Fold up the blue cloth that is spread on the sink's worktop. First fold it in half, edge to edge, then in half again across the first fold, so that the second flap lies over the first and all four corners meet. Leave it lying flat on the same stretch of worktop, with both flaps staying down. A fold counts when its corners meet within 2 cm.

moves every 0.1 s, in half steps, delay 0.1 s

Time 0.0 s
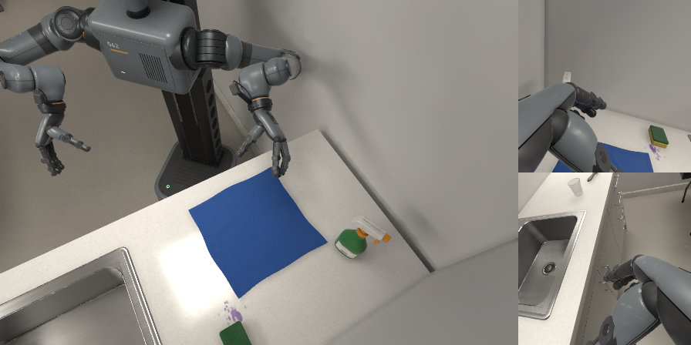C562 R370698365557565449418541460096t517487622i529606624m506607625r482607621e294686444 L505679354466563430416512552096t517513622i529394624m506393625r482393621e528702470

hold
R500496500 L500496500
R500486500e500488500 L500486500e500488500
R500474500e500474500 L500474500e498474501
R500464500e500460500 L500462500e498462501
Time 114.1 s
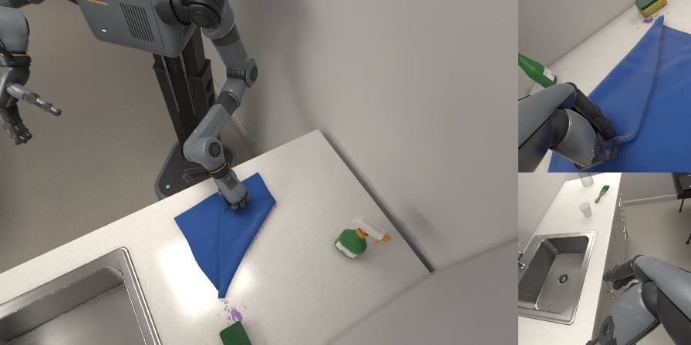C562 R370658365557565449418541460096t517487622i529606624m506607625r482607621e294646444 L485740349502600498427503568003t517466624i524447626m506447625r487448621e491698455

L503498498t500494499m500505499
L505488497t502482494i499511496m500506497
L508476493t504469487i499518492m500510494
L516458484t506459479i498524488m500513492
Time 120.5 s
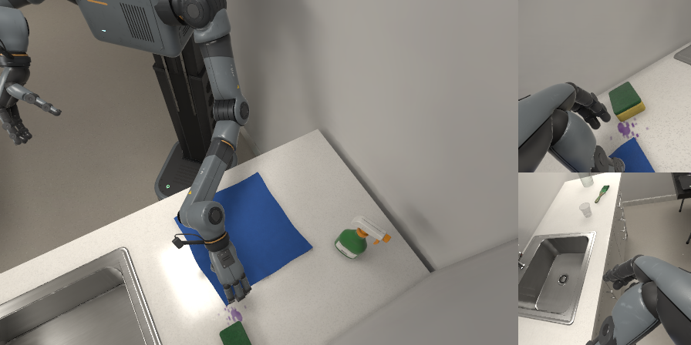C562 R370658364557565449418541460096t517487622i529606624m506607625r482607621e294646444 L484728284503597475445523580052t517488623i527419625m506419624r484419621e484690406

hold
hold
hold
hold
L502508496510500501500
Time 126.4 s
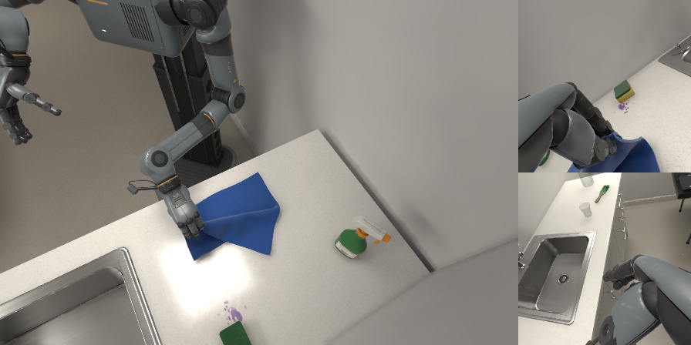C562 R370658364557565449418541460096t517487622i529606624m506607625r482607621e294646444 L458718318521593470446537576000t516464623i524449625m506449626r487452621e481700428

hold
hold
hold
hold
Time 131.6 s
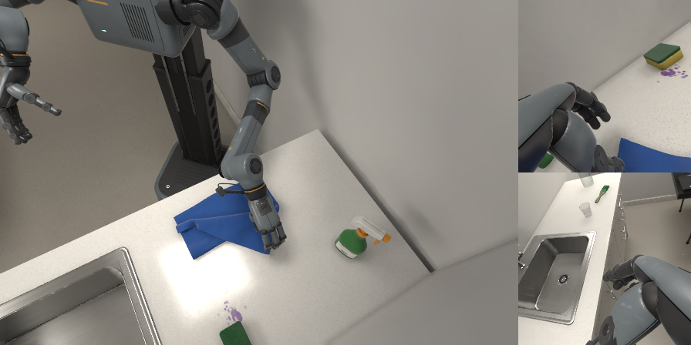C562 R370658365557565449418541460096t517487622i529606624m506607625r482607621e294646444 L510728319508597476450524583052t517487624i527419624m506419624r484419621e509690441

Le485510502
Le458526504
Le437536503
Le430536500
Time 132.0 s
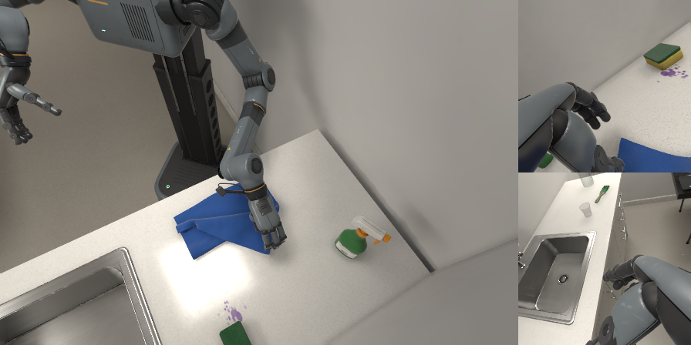C562 R370658365557565449418541460096t517487622i529606624m506607625r482607621e294646444 L510728320508597476450524583052t517487624i527419624m506419624r484419621e505692441

Le428532496
L501500502e426526493
Le424522489
Le433516489
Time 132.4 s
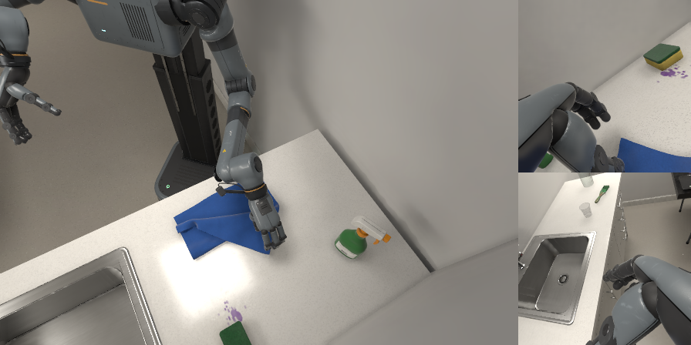C562 R370658364557565449418541460096t517487622i529606624m506607625r482607621e294646444 L510728320507597476451524584052t517487624i527419624m506419624r484419621e490699441

L500500500
hold
hold
L504510495508500502500e515496486
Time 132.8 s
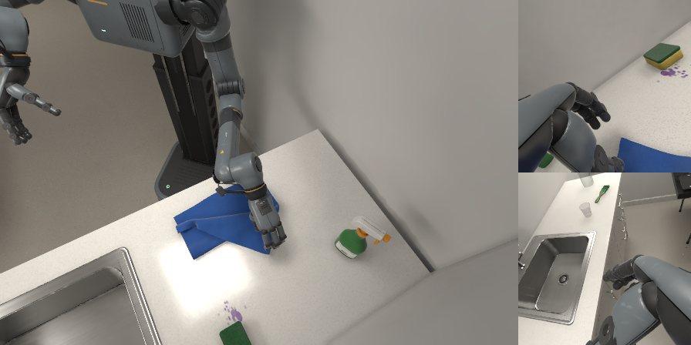C562 R370658364557565449418541460096t517487622i529606624m506607625r482607621e294646444 L510728320508597476451524584052t517487624i527419624m506419624r484419621e481701439

L507522491517498506500e524492470
L509536488526498508500e520490456
L508546486529500510500
L506546490523500507500
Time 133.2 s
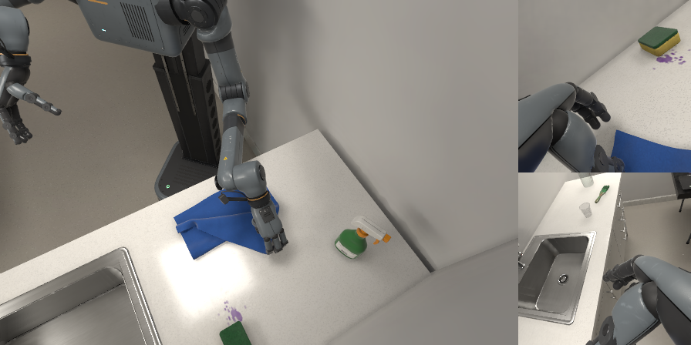C562 R370658365557565449418541460096t517487622i529606624m506607625r482607621e294646444 L511734318503599491449510586052t517487624i527419624m506419624r484419621e485700434

L504538495512498505500
L502528499506500503500
L501518502503500501500
hold
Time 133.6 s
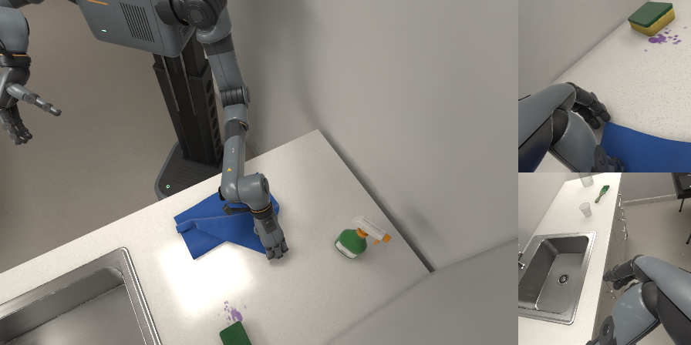C562 R370658364557565449418541460096t517487622i529606624m506607625r482607621e294646444 L512742317500600500449500586052t517487624i527419624m506419624r484419621e485698427

L500504500
hold
hold
L499504503t500497500i500503500m500503500r500503500
L499504505t500495500i500505500m500505500r500505500
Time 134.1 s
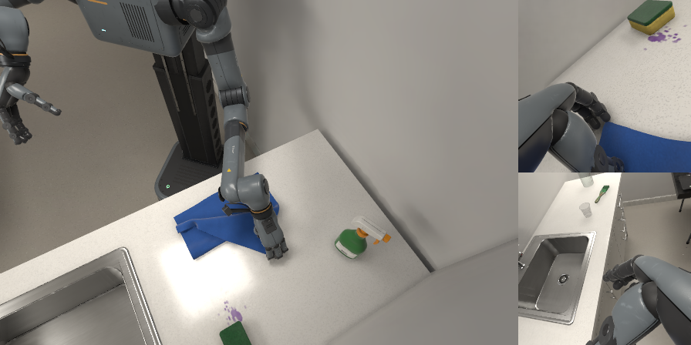C562 R370658365557565449418541460096t517487622i529606624m506607625r482607621e294646444 L512742317500600500449500586052t517487624i527419624m506419624r484419621e485698427

L497504506t500495500m500505500
L497504506t500495500i500505500m500505500r500505500
L499504505t500496500i500504500m500505500r500505500
L499504505t500496500i500504500m500505500r501506500
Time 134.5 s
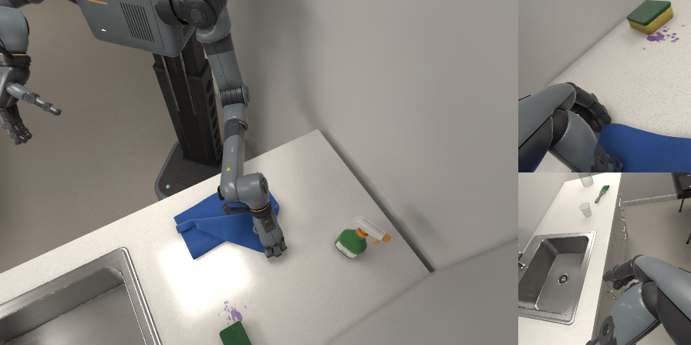C562 R370658365557565449418541460096t517487622i529606624m506607625r482607621e294646444 L511742318500600500449500586042t517483624i526424624m506424624r485424621e485699428

L499504505t500496500i500504500m500505500r501506500
L497504506t500496500i500504500m500505500r501506500
Lt500496500i500504500m500505500r501506500
L498504504t500495500i500504500m500505500r501506500
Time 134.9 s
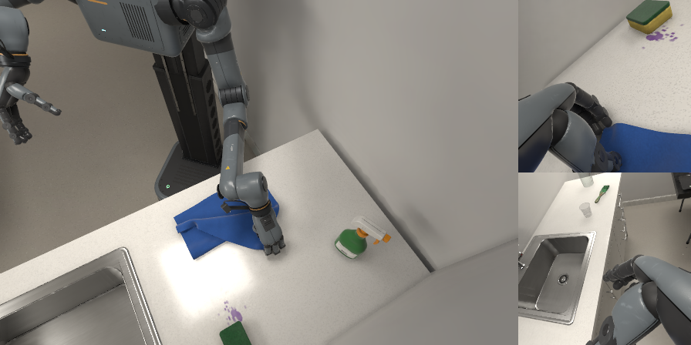C562 R370658365557565449418541460096t517487622i529606624m506607625r482607621e294646444 L511742319500600500449500586033t517479624i526429624m506431624r486432621e485699429

L496504505t500495500i500504500m500505500r501506500
L497506506t500495500i500504500m500505500r501506500
L499506505t500495500i500504500m500505500r501506500
L498504504t500495500i500504500m500505500r501506500
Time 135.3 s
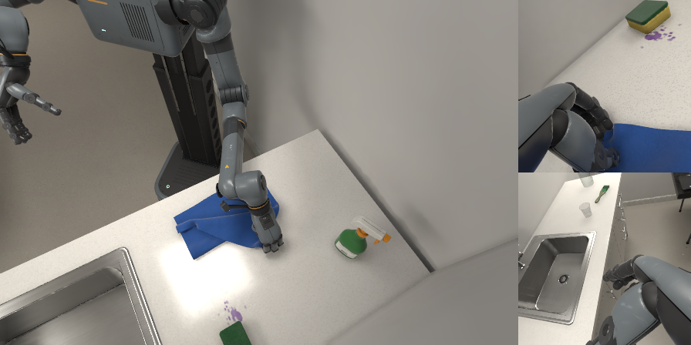C562 R370658365557565449418541460096t517487622i529606624m506607625r482607621e294646444 L510742320500600500449500586023t517474624i525434624m506437625r486439621e484699430

L498504504t500494500i500504500m500505500r501506499
L498506504t500494500i500504500m500505500r501506499
L499506505t500494500i500504500m500505500r501506500
L499506505t500494500i500504500m500505500
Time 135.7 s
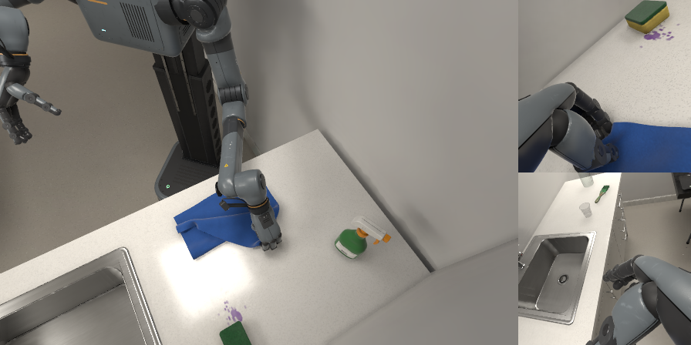C562 R370658365557565449418541460096t517487622i529606624m506607625r482607621e294646444 L510742321500600500449500586012t517469624i525439624m506443625r487447621e484699431

L498506504t500493500i500504500m500505500r500504500
L499506503t500493499i500505500m500506499
L499506503t500492499i500505500m500506499
L499506503t500497499i499506500m500506499
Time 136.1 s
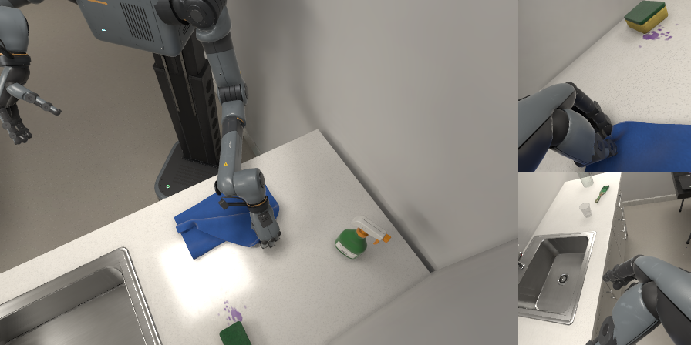C562 R370658365557565449418541460096t517487622i529606624m506607625r482607621e294646444 L509742322500600500449500586004t517465625i524443625m506447626r487452621e484700432

L499506505i499506500m500502499
L499504505i499507499
L497494511499506498500t501488497i500506498m500505498
L496480516496512498500t503474491i499513494m500509496
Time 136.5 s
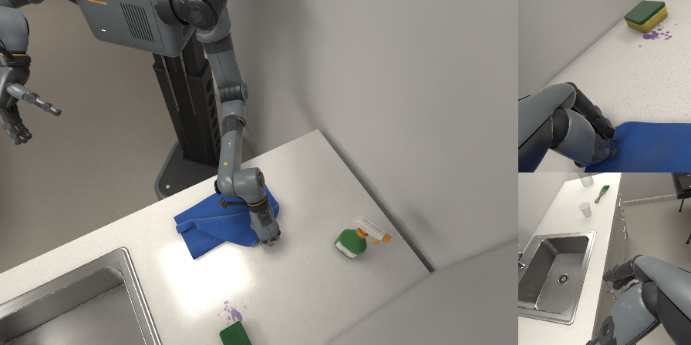C562 R370658365557565449418541460096t517487622i529606624m506607625r482607621e294646444 L509742322500600500449500586002t517466625i524447626m506448626r487452621e484700432

L496464525495516496500t505462482i498520490m500513493
L494452534495520496500t506459479i498523488m500514492
L493444544494524494500
L493436551491528493500
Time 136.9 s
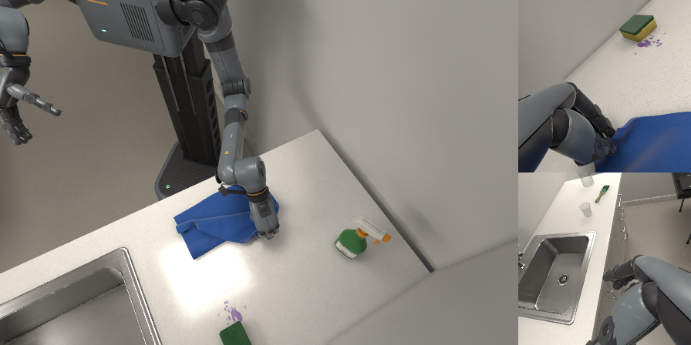C562 R370658364557565449418541460096t517487622i529606624m506607625r482607621e294646444 L508735327503600497459504591000t517463624i524447625m506448626r487452621e486700440

L491436559491530493500
L489442564491528493500
L480454568494526494500
L471468573494526494500
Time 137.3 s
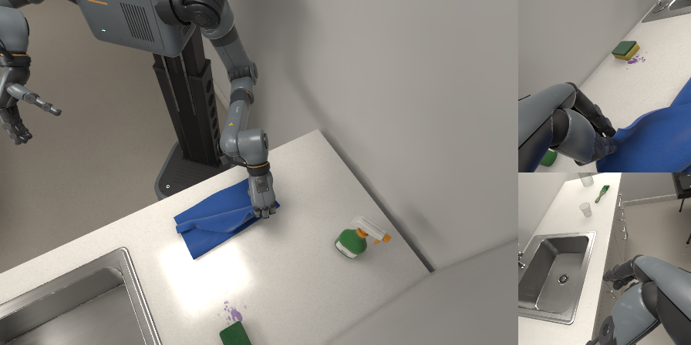C562 R370658364557565449418541460096t517487622i529606624m506607625r482607621e294646444 L506722339507599489479512597000t517463624i524446626m506448626r487452621e492697455

L470492576494526494500
L475510571495522496500
L486510543497514499500
L496504514
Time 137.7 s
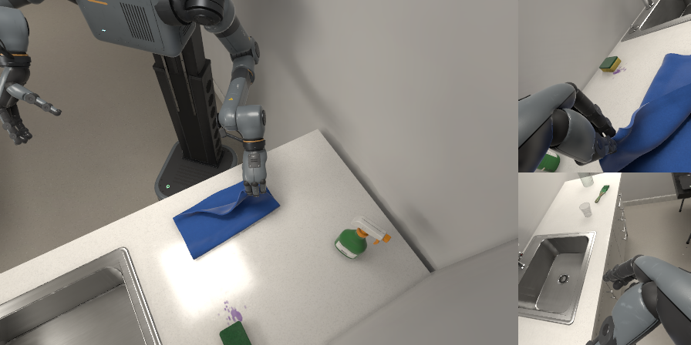C562 R370658365557565449418541460096t517487622i529606624m506607625r482607621e294646444 L501719355509598484497517599000t517462624i524446626m506448626r487452621e492691474

L500502500
hold
hold
hold
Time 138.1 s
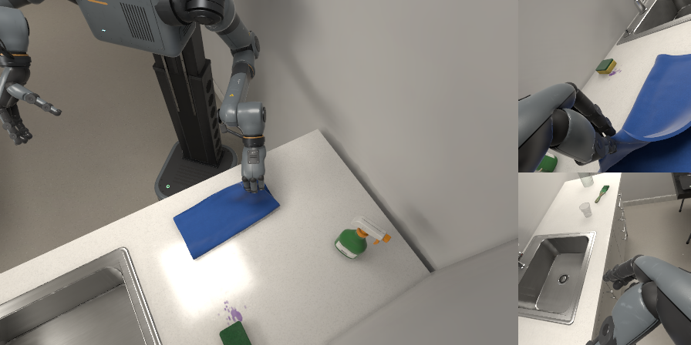C562 R370658364557565449418541460096t517487622i529606624m506607625r482607621e294646444 L500720356508598483499517599000t517462624i524446626m506448626r487452621e492690477

hold
hold
hold
hold
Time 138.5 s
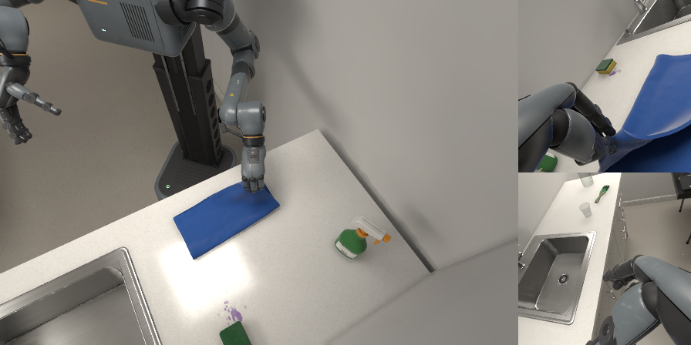C562 R370658365557565449418541460096t517487622i529606624m506607625r482607621e294646444 L500720357508598483499517599000t517462624i524446626m506448626r487452621e492690477

L501526521498506497500
L502552543495512496500
L506568550496514498500
L511570542496512498500
